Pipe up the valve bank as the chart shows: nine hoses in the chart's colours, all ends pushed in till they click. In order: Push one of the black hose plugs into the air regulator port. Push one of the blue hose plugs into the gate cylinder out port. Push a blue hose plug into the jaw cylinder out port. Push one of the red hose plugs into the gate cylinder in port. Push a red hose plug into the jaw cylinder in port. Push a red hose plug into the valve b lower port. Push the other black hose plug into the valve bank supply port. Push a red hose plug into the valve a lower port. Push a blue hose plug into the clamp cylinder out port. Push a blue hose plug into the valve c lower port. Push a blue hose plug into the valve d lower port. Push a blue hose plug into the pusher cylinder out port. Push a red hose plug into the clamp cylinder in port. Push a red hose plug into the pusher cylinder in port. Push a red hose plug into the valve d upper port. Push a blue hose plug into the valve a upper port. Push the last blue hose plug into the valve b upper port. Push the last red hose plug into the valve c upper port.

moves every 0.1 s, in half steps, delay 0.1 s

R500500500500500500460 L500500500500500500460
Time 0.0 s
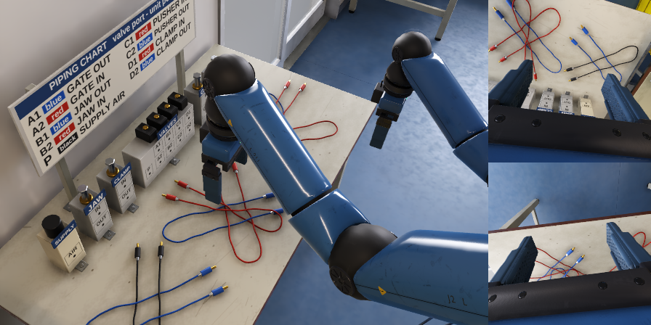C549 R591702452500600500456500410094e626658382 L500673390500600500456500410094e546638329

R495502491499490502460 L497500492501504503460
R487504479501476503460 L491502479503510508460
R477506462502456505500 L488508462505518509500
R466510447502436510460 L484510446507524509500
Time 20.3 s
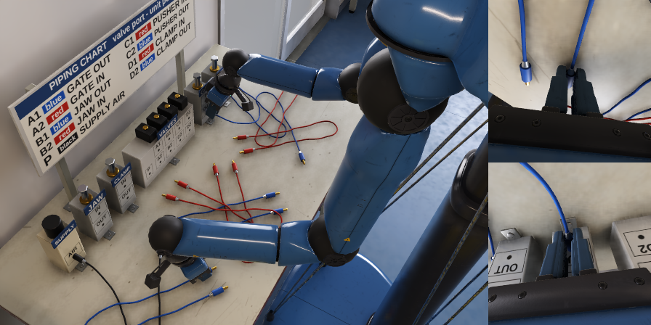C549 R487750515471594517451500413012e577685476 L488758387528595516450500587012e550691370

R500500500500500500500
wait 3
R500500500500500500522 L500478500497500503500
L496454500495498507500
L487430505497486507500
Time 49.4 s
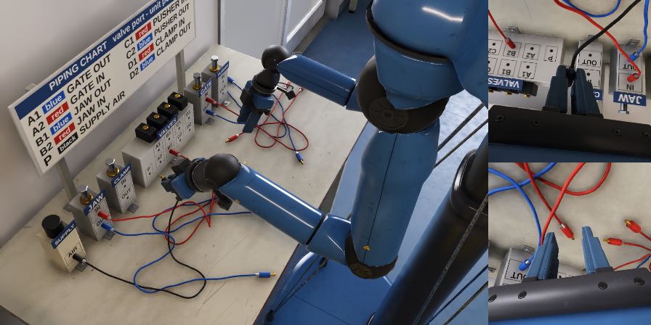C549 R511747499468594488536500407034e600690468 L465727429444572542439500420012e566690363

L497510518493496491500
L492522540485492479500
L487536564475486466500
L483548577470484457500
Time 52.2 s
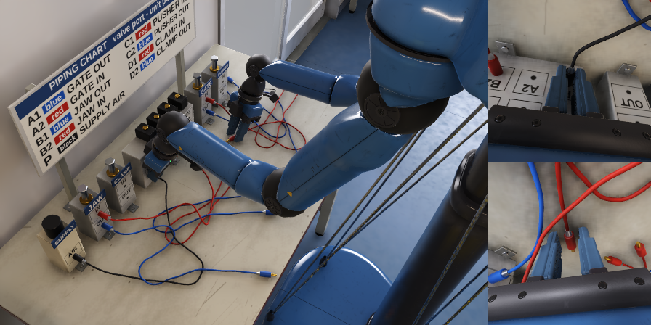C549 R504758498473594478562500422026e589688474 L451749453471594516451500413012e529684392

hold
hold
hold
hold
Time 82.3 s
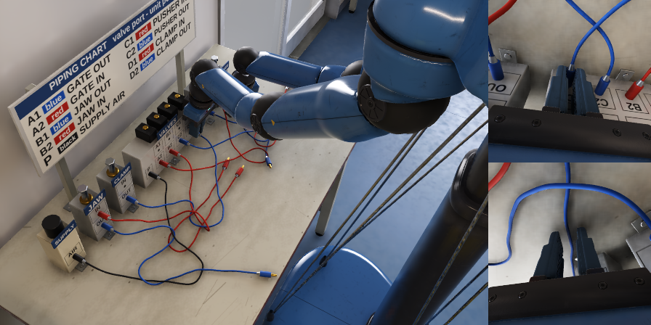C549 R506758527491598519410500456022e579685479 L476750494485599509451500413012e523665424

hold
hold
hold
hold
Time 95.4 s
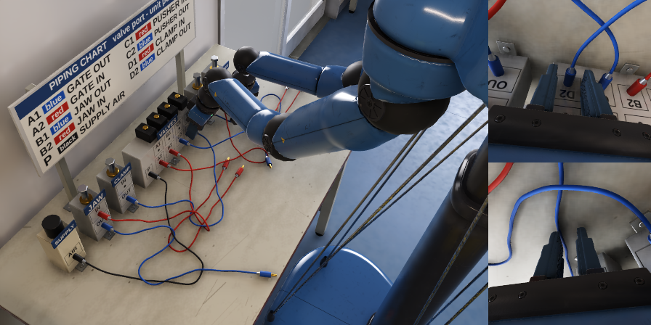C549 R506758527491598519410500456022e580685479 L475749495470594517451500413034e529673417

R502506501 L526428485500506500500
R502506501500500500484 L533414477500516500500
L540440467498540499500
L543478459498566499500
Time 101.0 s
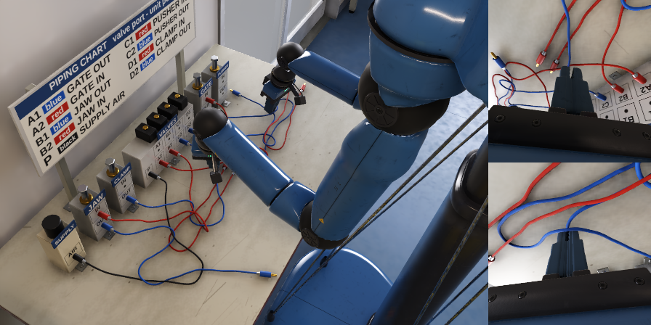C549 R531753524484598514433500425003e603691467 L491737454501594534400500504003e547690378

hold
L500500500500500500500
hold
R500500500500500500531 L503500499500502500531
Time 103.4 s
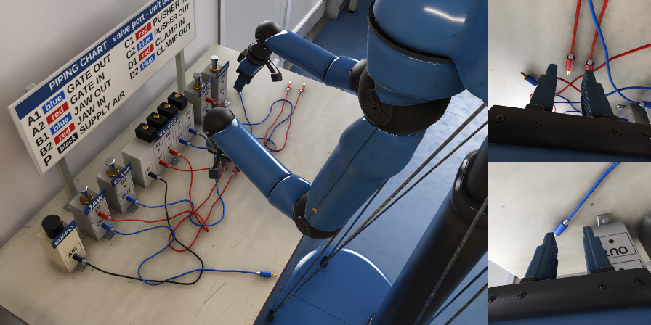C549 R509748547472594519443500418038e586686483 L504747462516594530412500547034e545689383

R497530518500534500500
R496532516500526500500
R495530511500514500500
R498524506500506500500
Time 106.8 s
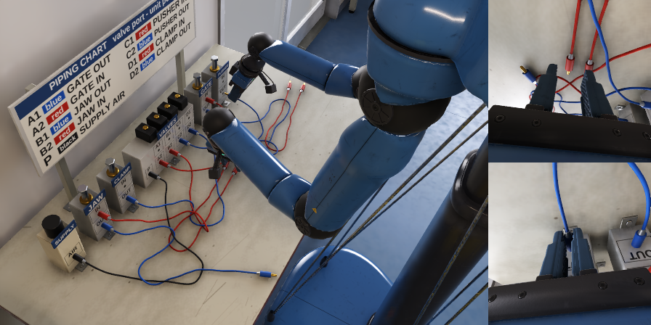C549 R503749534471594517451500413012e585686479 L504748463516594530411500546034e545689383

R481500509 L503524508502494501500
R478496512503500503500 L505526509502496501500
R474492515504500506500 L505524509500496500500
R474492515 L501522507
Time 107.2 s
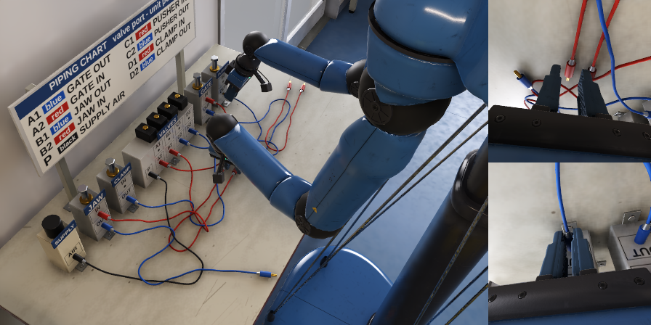C549 R500750535471594516451500413012e582685481 L505753465514594531410500543024e545689383

R471490518 L500522504
R470490520 L498518504
R477492514 L496514505
R488494508504500506500
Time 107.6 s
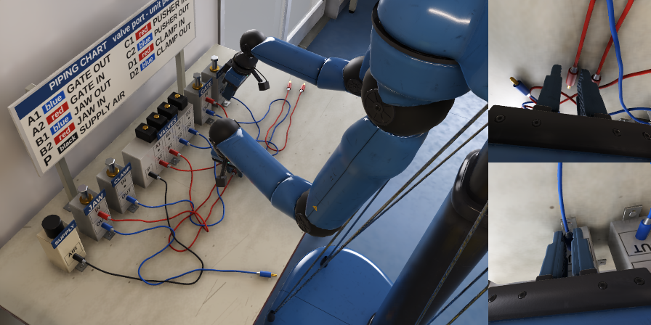C549 R499750536472595516451500413013e580684482 L506757465514594531409500542024e544689384

R497496503502500505500
R499496502 L499500502500500500483
hold
R497496501502500501500
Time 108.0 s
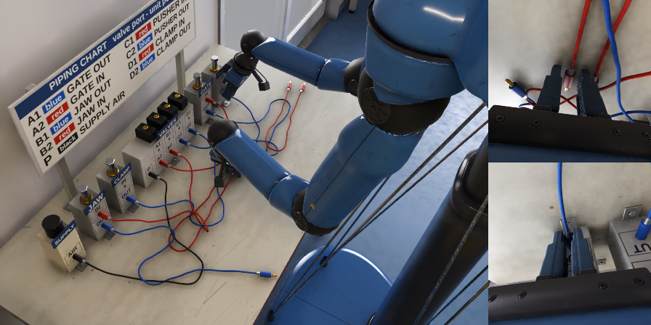C549 R499750536471594516451500413012e582685482 L505758466514594531409500542025e544689385

hold
hold
hold
hold
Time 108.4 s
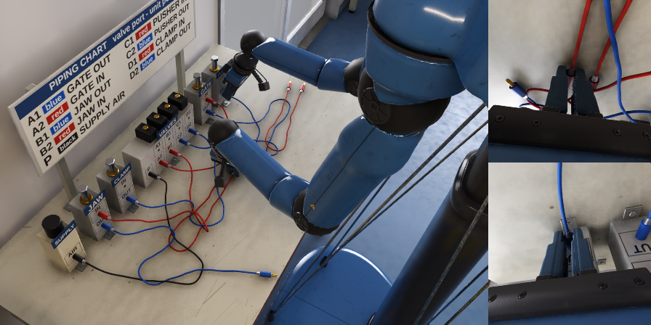C549 R499750536471594516451500413012e581685482 L505758466514594531409500542012e544689385

hold
R497496501501500503522 L501482498
L499460497
L493438495500496500500
R500494500 L486424492501488498500
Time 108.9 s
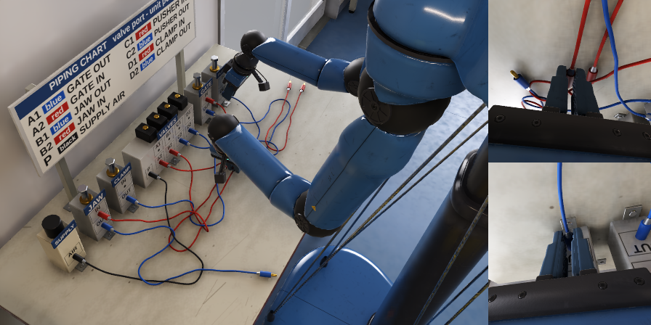C549 R498750536471594516451500413016e581685482 L505752466514594531409500541012e545689384

R509482495 L464432476501472498500
R514460493 L442450463498456499500
R524434488500502500500 L429464453498446499500
R535420489500508500500 L422474448500440500500
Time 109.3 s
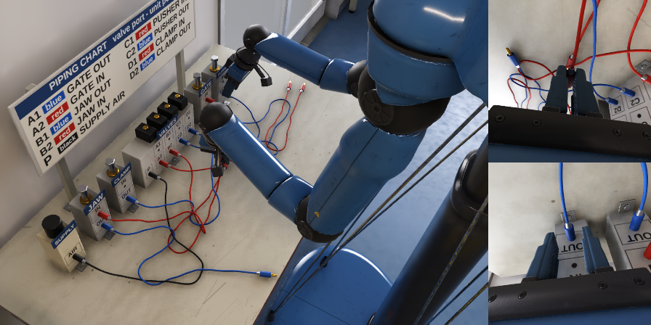C549 R501740535470594517450500413034e585686479 L493738458504594534401501511012e545690380

R552436504500530500500 L420478447499440502500
R569464522499554497500 L420476447499440502500
R576494531499568497500 L420476447499440502500
R577512539500574500500 L420478447499440502500
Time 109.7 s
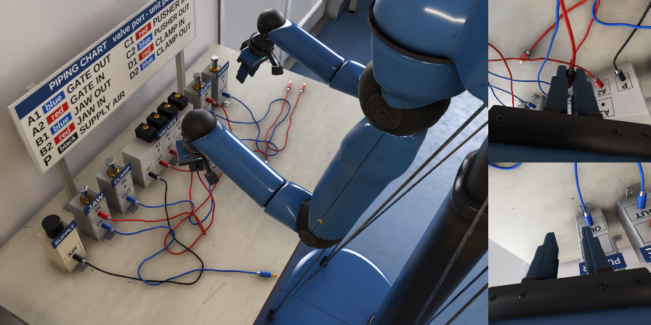C549 R515731538478594526423500436034e591688476 L475733446488594532406500465012e544690378

R576518540500574500500 L420478447500440500500
R575520538500574500500 L423478446500440500500
R576520536501574498500 L421480445498440499500
R577520534501570498500 L422488448497442501500
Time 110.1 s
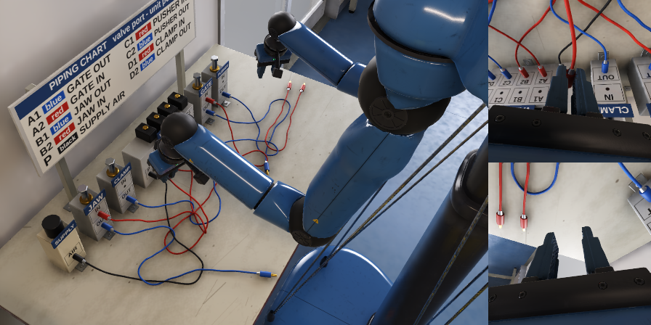C549 R530735546493594533402499481034e594689475 L460729435477594525428501430012e541689379

R576534536500558500500 L433518468499458502500
R572548534500542500500 L446546489500474500500
R555544525500522500500 L465548501500488500500
R531532515 L482536506
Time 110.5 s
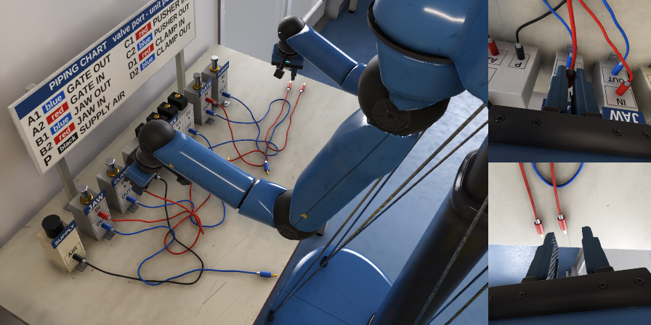C549 R546743554507594533402500520034e597689476 L446734429471594517451501413012e534687381

R515516506 L496520505
R504504500501500498500
L502500501
hold
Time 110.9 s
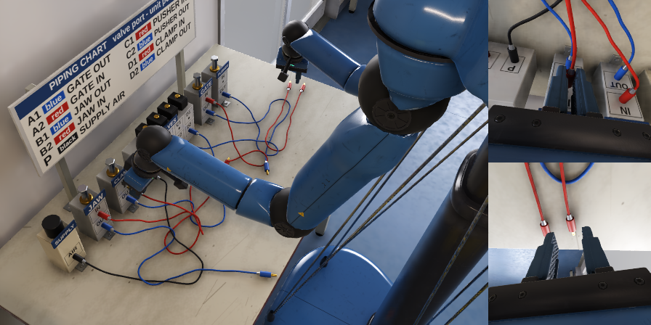C549 R549747555508594533402500522034e598689476 L445738430470594517451500413012e532687382

R499500502500500500495 L499500502
R498508504 L494500504
R500516504 L487498505
R500520506500498500500 L484498508
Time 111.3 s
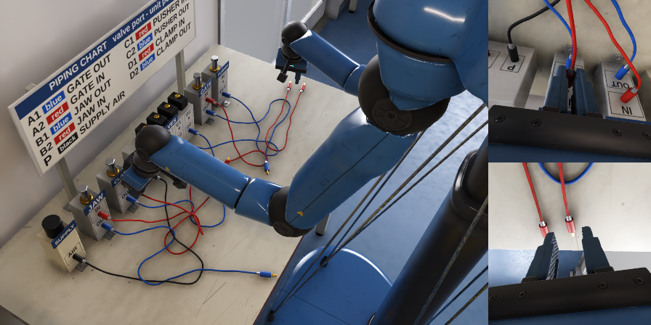C549 R549748555508594533402500522034e597689476 L444738431471594517451500413012e532687382

R500524506 L483498510
R501526507 L480496511501500503500
R501526507 L477496514502500505500
R499524508 L475496513
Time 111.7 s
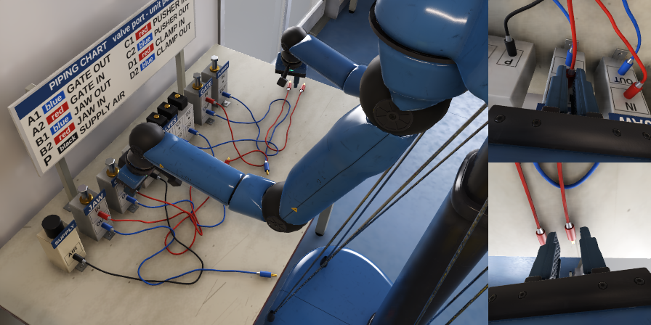C549 R549753557507594533402500521029e597689477 L441738432471594516451500413012e528685384

R498522506 L472494516504500506500
R496516505 L474494515
R497510503 L480492511
R499508502 L489494506502500505500
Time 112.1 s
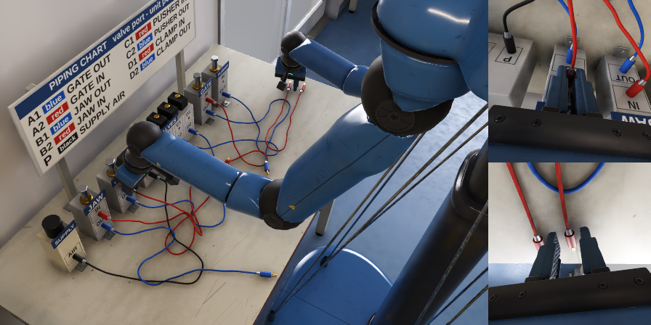C549 R549757558507594534402500521029e596689478 L440738432471594516451500413012e526685385

L497496501501500503500
L499496502
R500500500500500500478 L499496502
R500498500
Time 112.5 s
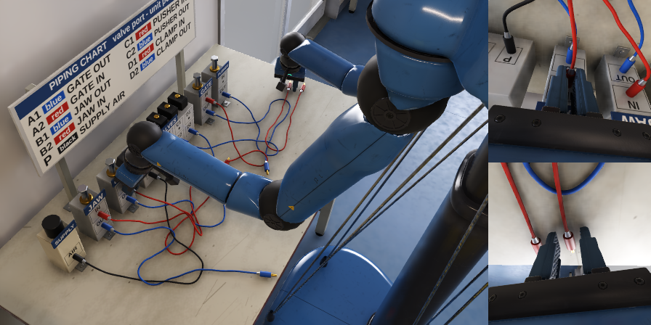C549 R549758558507594533402500521029e596689479 L440738432471594516451500413012e527685385

hold
hold
hold
hold
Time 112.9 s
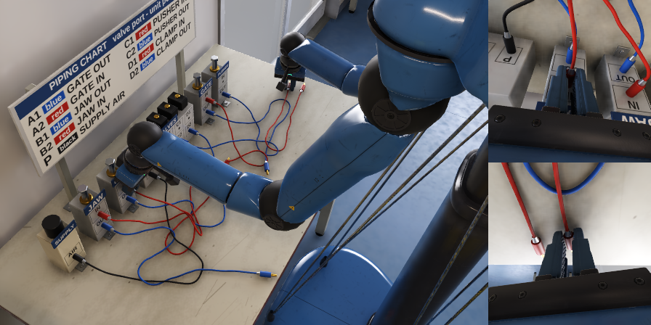C549 R549758558507594533402500521012e596689479 L440738432471594516451500413012e527685385

hold
hold
hold
L500500500500500500500
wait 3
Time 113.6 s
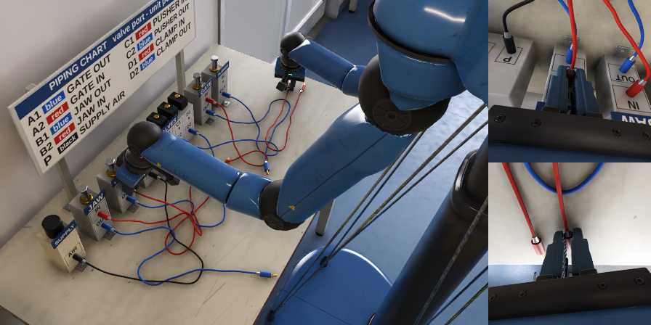C549 R549758558507594533402500521012e596689479 L440738432471594516451500413012e527685385

R500482500 L500500500500500500522
R498462499
R495440496500496500500
R488426493500488500500 L503496499
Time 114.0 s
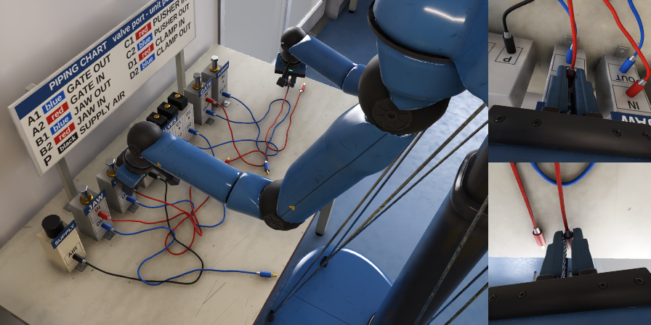C549 R549752558507594533402500520012e596689478 L440738432471594516451500413019e527685385

R469430481500472500500 L511476494
R450444469500456500500 L525458493501504503500
R438458461500446500500 L552452504502522501500
R433468457500440500500 L578458521500542500500
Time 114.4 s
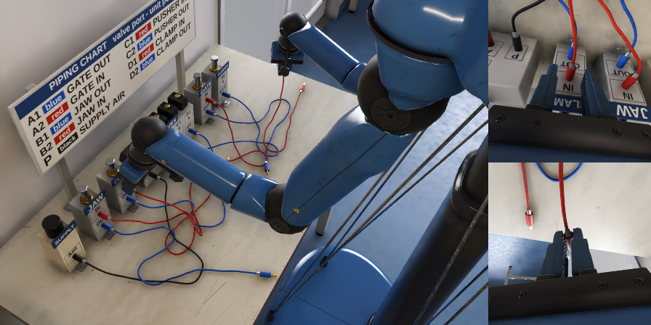C549 R540738553498594534400500495012e597689476 L444732432471594518448500415034e530686384

R430472456500438500500 L591486547498562499500
R430472456498438499500 L598516567498578499500
R429472457497440501500 L599528574500584500500
R428474455499440502500 L599530574501586498500
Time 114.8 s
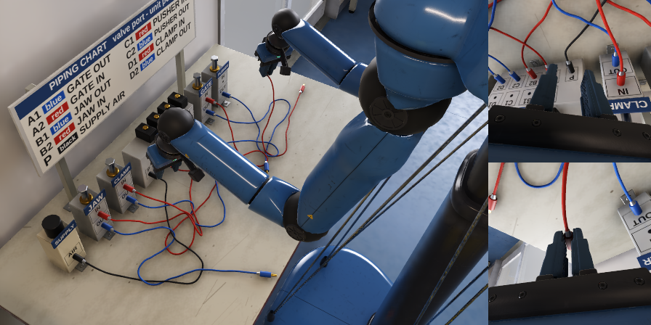C549 R525731543483594530414501449012e595689475 L464730443483594529413499450034e538689381

R430476454500438500500 L602530573501586498500
R432484456500442500500 L601530570501582498500
R439516475499458502500 L594540565501566498500
R450546495499474502500 L582550558501548498500
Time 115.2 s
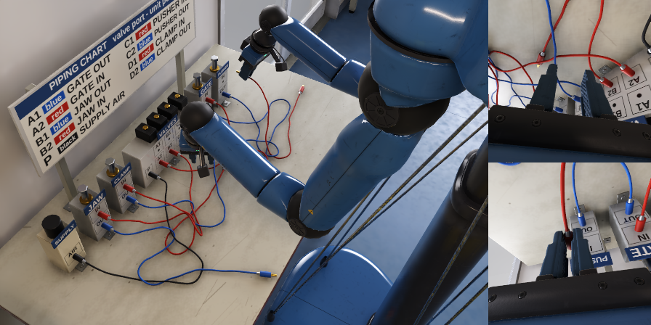C549 R509728533472594520444501417012e591688476 L486737459503594534401500510034e541689383

R466548503500488500500 L558548542500528500500
R482534506 L535538525
R494518504 L517520511
hold
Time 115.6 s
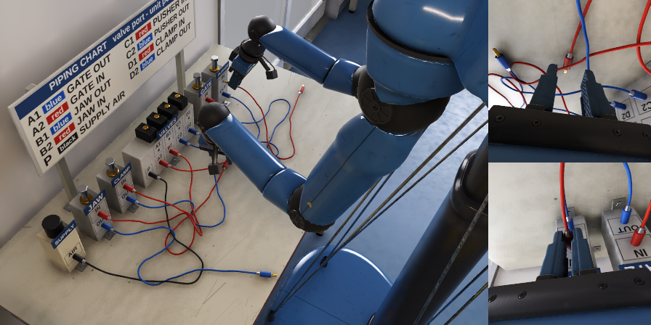C549 R502737533471594517451500413012e586687479 L497747467509594532404500527034e542688386

hold
L500500500
R502500501501500503500 L501500503500502500486
R499502502508500516500 L504500512500504500500
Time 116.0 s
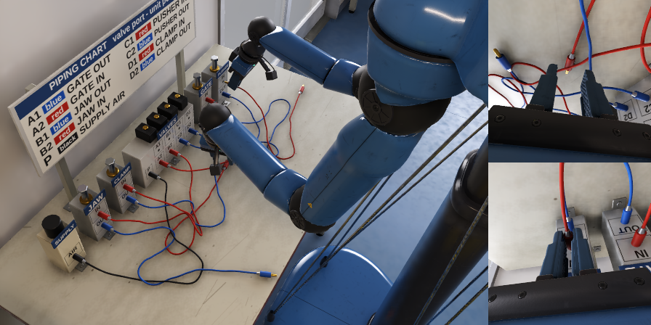C549 R503737533470594517451500413012e586687479 L497747467509594532404500527034e542688386

R497500501515500526500 L506500522500506500500
R497498503511500520500 L508500527
R491498505 L511500531500502500500
R485500509 L512502533
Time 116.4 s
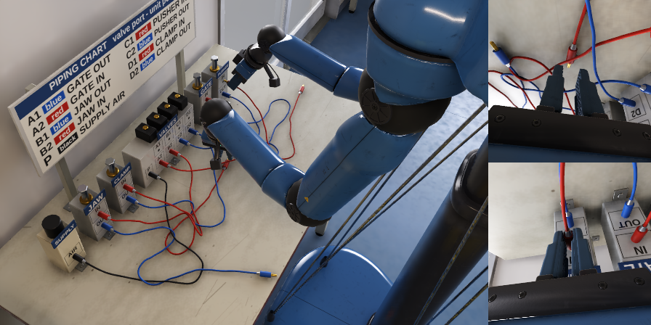C549 R502737534458587524451500413012e592689475 L499747472510594532405500530020e541688389

R481500509 L510506534
R475498513501500503500 L508514532
R469494517504500506500 L507520529
R463492521 L505528524
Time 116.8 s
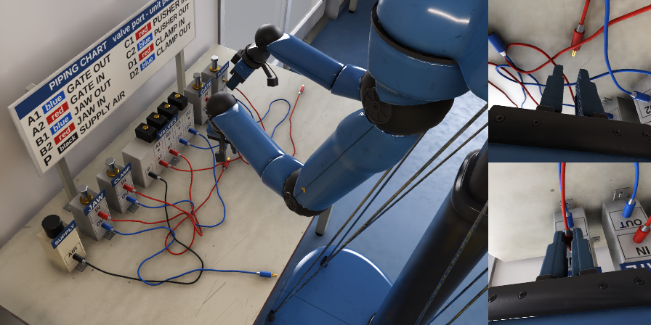C549 R501738534459589523451500413012e590688476 L502749479510594532405500531020e539686394

R460488524505500509500 L501534518
R462486523 L497534512
L497528507
R493504501501500503500 L497518503
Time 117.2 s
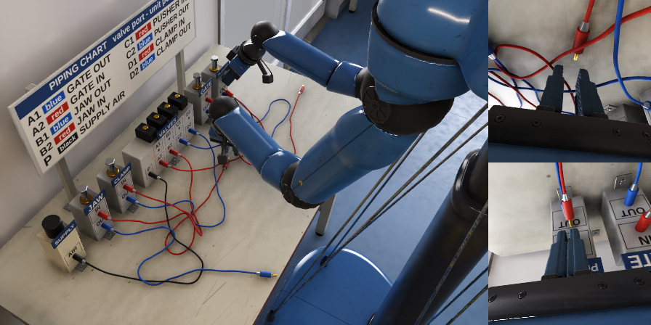C549 R497736537458587524451500413005e587687478 L502755483510594532405500531020e538685397

R495504502
hold
L500502500
R497502501500500500500 L497500501
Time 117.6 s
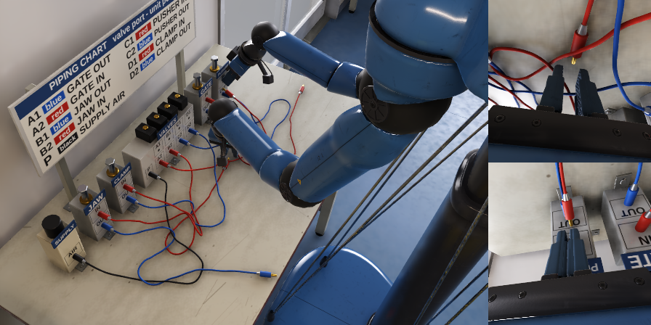C549 R497736537457587524451500413005e588688478 L502757483510594532405500531020e538684398

L497500501
hold
hold
hold
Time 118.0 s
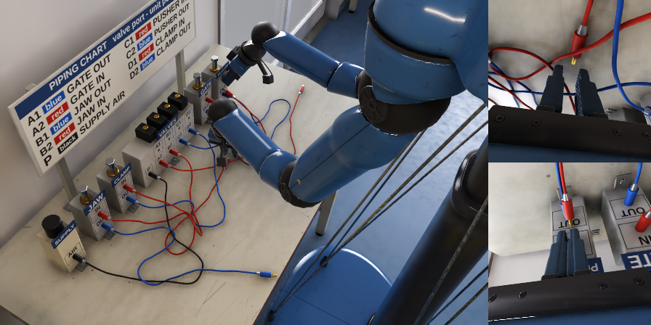C549 R497736537457587524451500413005e588688477 L502757483510594532405500531020e538685398

R507502494503500503522 L499504497
R515502489505500509500 L498506495
R521504485508500512500 L497504486
R523506486509500515500 L495500476
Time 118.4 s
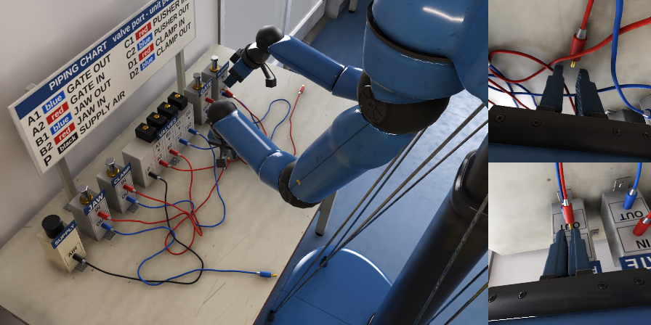C549 R500737535452584527451500413022e594689473 L502758481510594532405500531020e538685397

R520514484508500516500 L492498473
R514520488508500516500 L491500470
R505524493509500515500 L490500472
R499528497508500512500 L490502472
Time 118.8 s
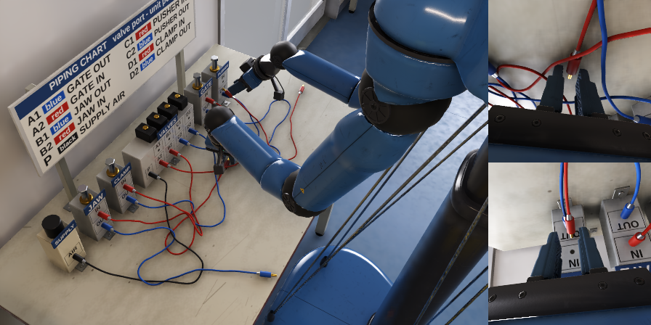C549 R503740533444576532451500413027e601690469 L500758476510594532405500531020e539686394

R493528501 L492502477
R486522507501500503500 L494502482
R486514507 L496502490
R491510505 L498502495
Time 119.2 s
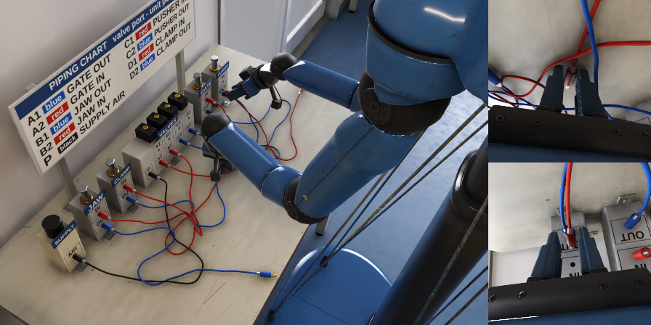C549 R501746533440573534451500413027e601691468 L498758471510594532405500531020e540687390

hold
L501500498
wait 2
R501500498500500500481 L500500500500500500487
hold
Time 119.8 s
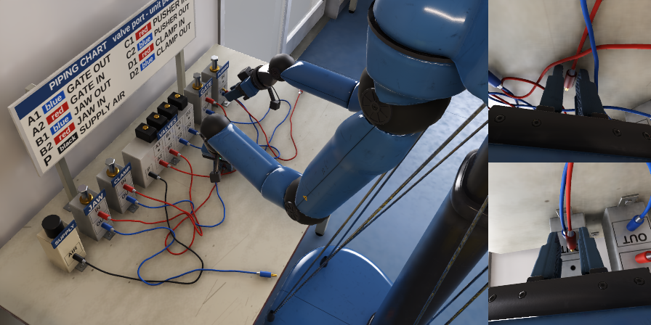C549 R500747534440573534451500413027e600690469 L498758471510594532405500531020e540687390

R501500498
hold
hold
hold
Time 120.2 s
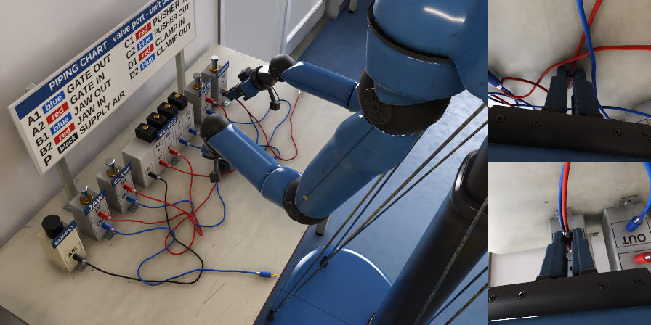C549 R500747533440573534451500413013e600690469 L498758471510594532405500531012e540687390

hold
hold
R503496499 L500478500
R506490496499500497500 L500454500
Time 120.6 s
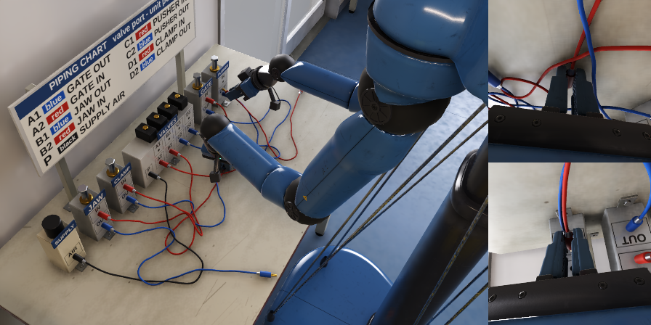C549 R500747533440573534451500413013e601690469 L498756471510594532405500531012e540687389

R509484495497500492500 L496428505500490500500
R510482496494500489500 L493414512500478500500
R508484497494500489500 L486428524500458500500
R505488498493500486500 L477450534500438500500
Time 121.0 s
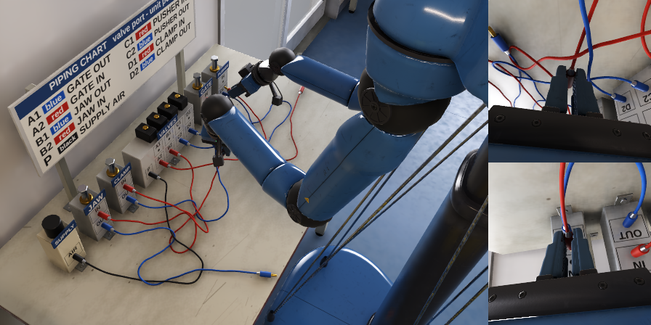C549 R502744532445577531451500413013e600690469 L497742472506594533402500518012e541688389

R502490501491500485500 L473462539500428500500
R504492502491500485500 L473468539500426500500
R504494502491500485500 L475472535500428500500
R504492502491500485500 L475470533500428500500
